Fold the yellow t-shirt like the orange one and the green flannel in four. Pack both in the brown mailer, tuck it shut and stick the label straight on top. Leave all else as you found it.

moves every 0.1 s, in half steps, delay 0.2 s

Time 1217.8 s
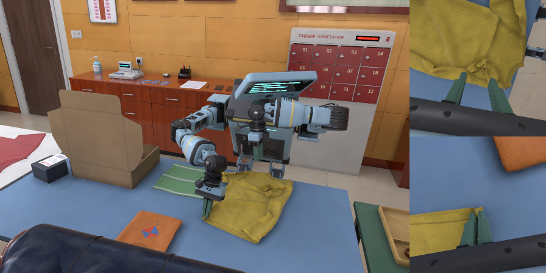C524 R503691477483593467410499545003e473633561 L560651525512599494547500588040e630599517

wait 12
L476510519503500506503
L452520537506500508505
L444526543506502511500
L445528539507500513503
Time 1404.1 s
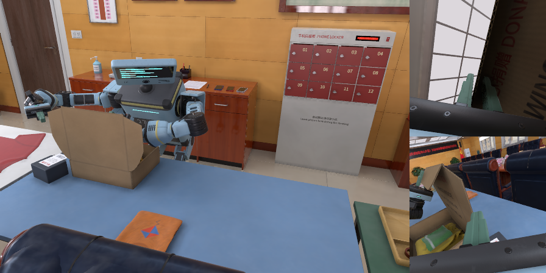C524 R310625567559518421420500440000e280636685 L398607538466426441477567429017e491625562

L500502500
hold
hold
L504496504513500496514
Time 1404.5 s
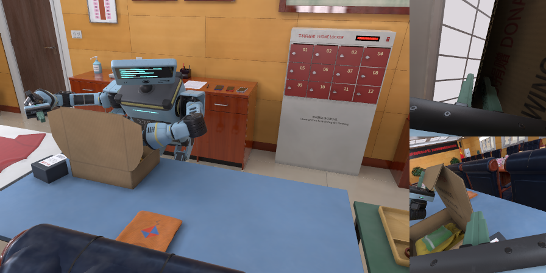C524 R310625567559518421420500440000e280636685 L398608538467424444476564427017e490626562

L506492511527500493529e520480503
L506490517531500491500e516476504
L506492520530500490522e514476506
L507492521528500491500
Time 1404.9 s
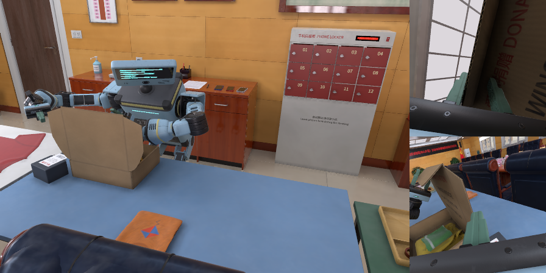C524 R310625567559518421420500440000e280637685 L399607540464433435479574436045e492624562

L507498524525500491516
L510504535523500491500
L514508548521500493506
L517512554521500496500e493490499
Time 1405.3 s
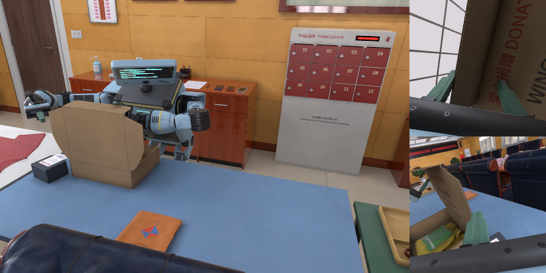C524 R310625567559518421420500440000e280636685 L401606545460451423485587453076e495620563

Re500500500 L517514554520500494500e489488500
L510510535513500496500e492494500
hold
hold
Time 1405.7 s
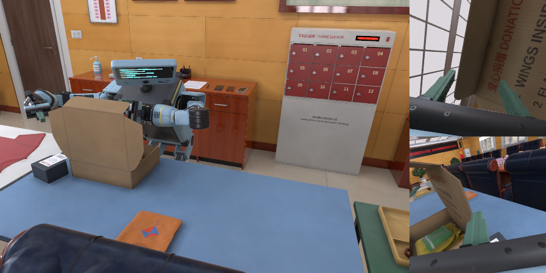C524 R310625567559518421420500440000e280637685 L405609557457466416489594467080e494617563

hold
R503500500499500499510 L506514483506506511497
R503500500499500499509 L513530467513512521494
R504500499499500499500 L515536462516514524500
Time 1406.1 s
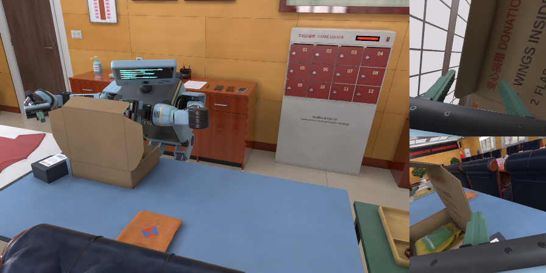C524 R310625567559517421420500440000e280637685 L404609556457466416488594468080e494617563

R504500499 L515532465516514524497
R503500500497500497500 L517528469514516523500e550532510
R504500499497500497506 L520524472514516523500e552526512
R504500499497500500500 L524518476517516523500e548522517
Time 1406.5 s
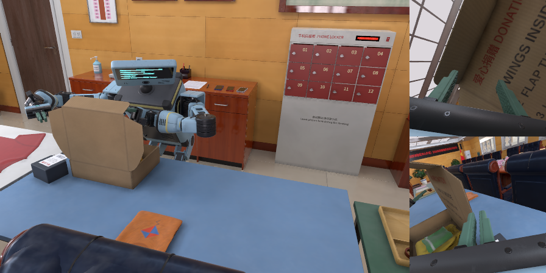C524 R311625567559515421420501440008e280637685 L408617548454468417466592483071e505628564

R504498499497500500504 L524514481517518520496e557516519
R503500500497500497500 L527512484518520515500
R506500500497500497504 L528510486521520513500
L528508486521520513500
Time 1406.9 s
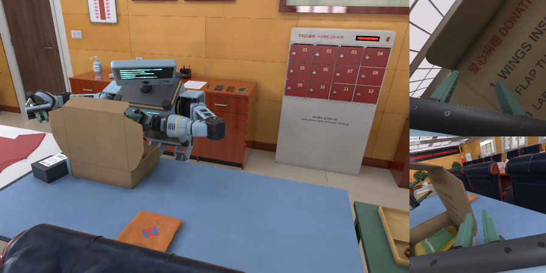C524 R312625566559513420420500440017e280638685 L414620543448472420451587501067e517632569

R503500500499500499503 L528510486520520514497
R504500499497500497500 L528508483520522514500
R504500499497500497504 L528506483520522511500
R504500499 L531506486520522511500
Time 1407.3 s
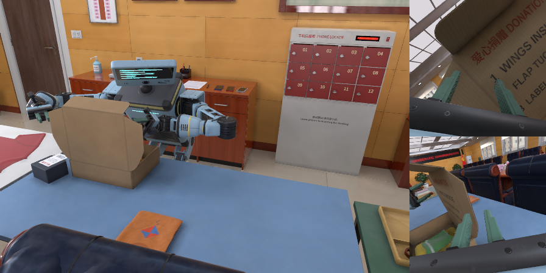C524 R313625566559510420420500440024e280638685 L420622540438479425445580523064e531634576

R504500499499500499503 L530506487520520514497
R504500499 L528504486520520514500
R503500500497500497504 L527504487521522513500
R503498500 L527504487521522513500
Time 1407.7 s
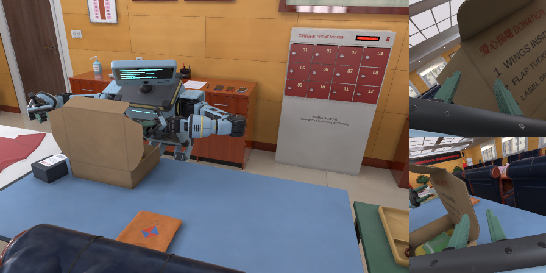C524 R313625566559509420420500440031e280638685 L426623537430483431442570541061e540635583

R504500499497500500503 L525504489518520513500
R506500500497500500500 L524504487521518510500
R506500500497500497504 L523504486526518508497
R503498500 L523502486526518508500
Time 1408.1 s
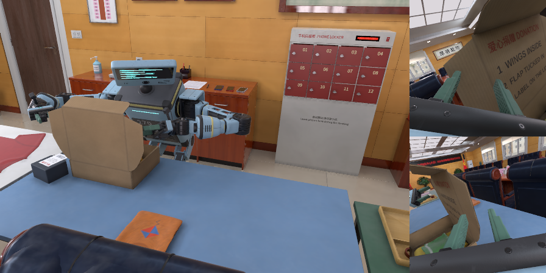C524 R314625566560507420420500440038e280639685 L431624534421486440444557561061e547636591

R504500499499500499503 L523504486527518507500
R504500499499500499500 L521504484527516507500
R504500499497500497504 L520502483525516505500
Re501514496 L520502483525518505500
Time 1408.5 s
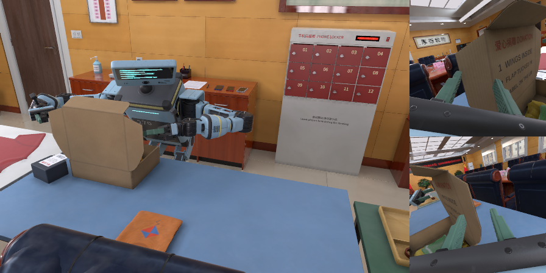C524 R315625566560505420420500440045e280639685 L436625531414493449451540578058e551634596

R503500500497500500503 L518502484526516508500
R504500499497500500500 L518504484527516507500
R504498499497498497504 L518502484527518507497e499490496
R506500500 L517500483525518505500e496496490
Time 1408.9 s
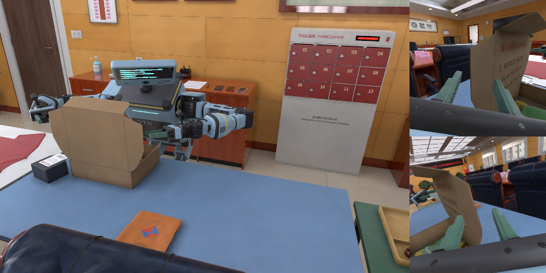C524 R316625566559502420420500441052e280641685 L440626527409497460460520589058e552630597

R504500499499500499500e501512499 L513504484524516504500
L508500491516508504500
hold
L500500500500500500500
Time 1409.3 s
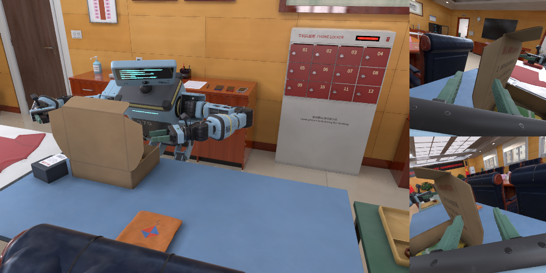C524 R317624565560500420420500440056e281644684 L444626524404500471471501596055e550628595

hold
L500500500
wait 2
R514500483 L479500493
R527500464 L457500486
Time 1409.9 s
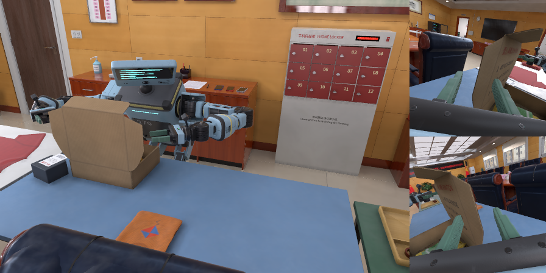C524 R317624565560500420420500440056e280644684 L444626524404500471471500596055e550628595

R531502457 L449500483
R529502459 L450500485
R531500460 L450498488
R528500463 L455500486
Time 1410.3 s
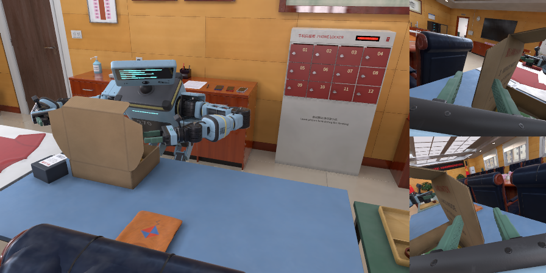C524 R322624558560500420420500440056e281645677 L435626521404500471471500596055e546627590

R518500476 L472500492
R506500491
hold
hold
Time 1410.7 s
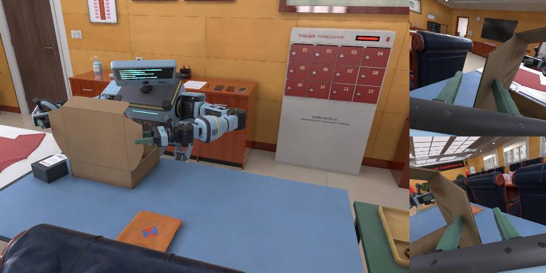C524 R327625551560500420420500440056e282646669 L427626519404500471471500596055e540626584

R507500507500502500480 L499500510500498500481
R516500515500506500470 L496502521500496500471
R517500520500510500500 L497500525500492500500
R513500518500512500491 L499500524500488500486
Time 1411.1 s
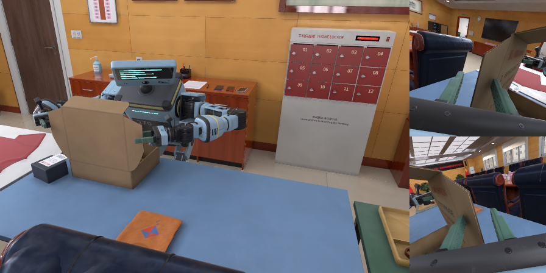C524 R329624553558500419419500442032e282645671 L427626521405500470470501595037e541626585

R511502514500512500500 L499500518500486500500
R510502510500514500500 L496500516500486500500
R510502507500516500500 L494500514500488500500
R510500507501512499500 L494500511500490500500
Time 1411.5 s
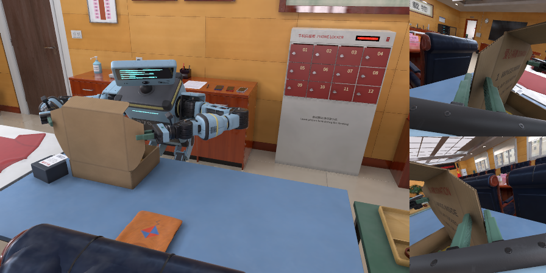C524 R330624556551500414414500449023e281641676 L428626525408500461461501592024e543626587

L493500507500494500500
Re501508496
R507502499500498500500e501522493
Re501526493 L493500504
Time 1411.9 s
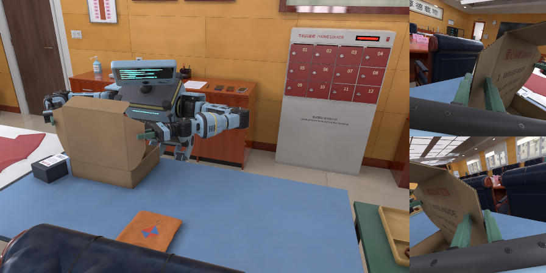C524 R331624558545500410410500455024e280634679 L428626526411500454454501589024e545627589

Re501526493
Re503528489
Re504530487
Re506534486
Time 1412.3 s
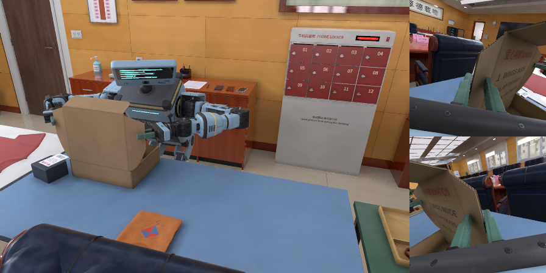C524 R331624558545500411411500455024e280638679 L428626526411500454454501589024e545627589

Re504532490
R506500497e507534484
Re508536483
Re510540484
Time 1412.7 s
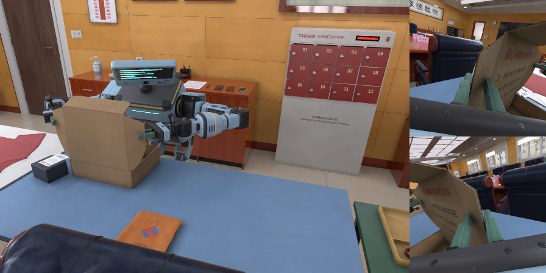C524 R331624558545500411411500455024e281644677 L428626526411500454454501589024e545627589

R507500499e513544482
Re514546480
Re517550477
Re521552473
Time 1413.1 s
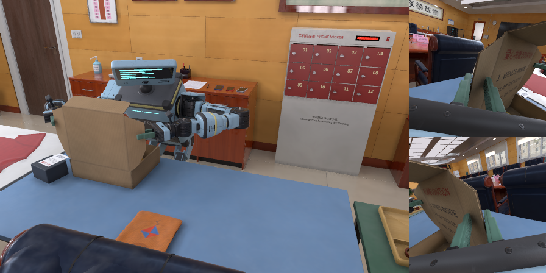C524 R331624558545500411411500455024e283653675 L428626526411500454454501589024e545626589

R507500496e524554473
R508502500500506500494e521544479 L490500507500496500494
R514504506500518500500e514530491 L490500516500482500500
R520504511500528500500 L490502521500472500500
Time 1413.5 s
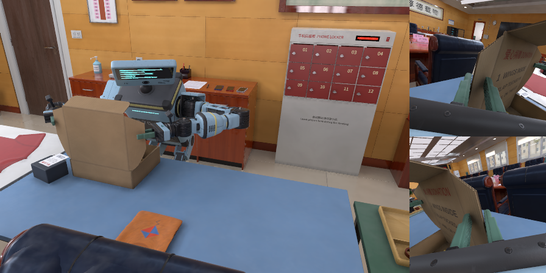C524 R331624558544500410410500456024e286663671 L428626526411500454454501589023e545627589

R523504511500534500490 L489500523500466500500
R520502508501536499500 L489502520500464500500
R513502507501538499500 L489502520500464500500
R510502507499528499500 L490502516500474500500
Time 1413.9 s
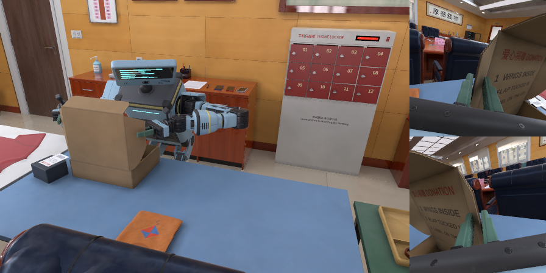C524 R335624561524500403403499476014e290670668 L427626530424500436436500576018e544626588

hold
L496500501500498500500
R501504496501500499503
L497500500
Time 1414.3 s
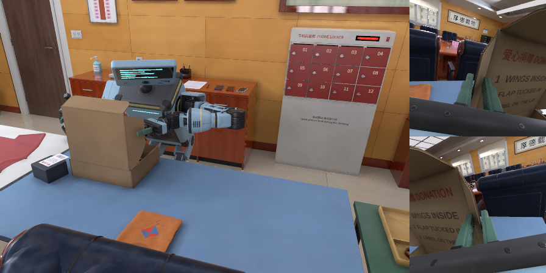C524 R336624562509499400400499491014e296676661 L426626533434499425425500566018e539625583

R500500500500500500500 L499500499
hold
R503502497501502499500 L499500501500498500500
R506504497501504499500 L497498506501494499497
